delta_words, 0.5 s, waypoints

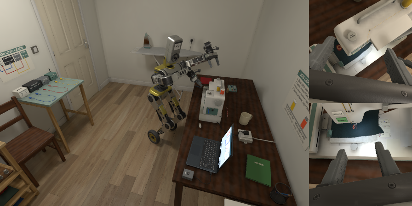R 438 827 1524, 70 71 -5, -8 0 -100, 48. L 571 662 1594, 30 77 -57, -88 0 -47, 84. Base. Camera 1090, -1 57 82, 100 3 0

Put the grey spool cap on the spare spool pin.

R right 27 down 107 away 39 tipaway 0 L down 1 B500500500
